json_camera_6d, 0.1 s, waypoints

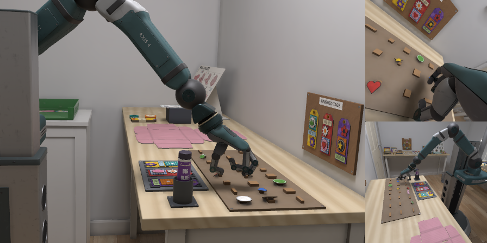R 127 141 1047, -4 99 16, 99 6 -15, 27, tips 16 18 106, 16 76 108, 6 43 74. Base. Camera 343, 4 -98 -17
{"arm": {"position": [0.127, 0.141, 1.047], "rotation": [0.158, -0.156, 0.975, 0.987, 0.061, -0.150], "gripper": 0.027, "thumb": [0.016, 0.018, 0.106], "index": [0.016, 0.076, 0.108], "middle": [0.006, 0.043, 0.074]}, "base": [0.000, 0.000, 0.000]}

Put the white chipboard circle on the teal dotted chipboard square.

{"arm": {"position": [0.127, 0.141, 1.046], "rotation": [0.157, -0.158, 0.975, 0.987, 0.062, -0.149], "gripper": 0.026, "thumb": [0.015, 0.018, 0.107], "index": [0.016, 0.076, 0.107], "middle": [0.006, 0.044, 0.073]}, "base": [-0.051, 0.000, 0.000]}
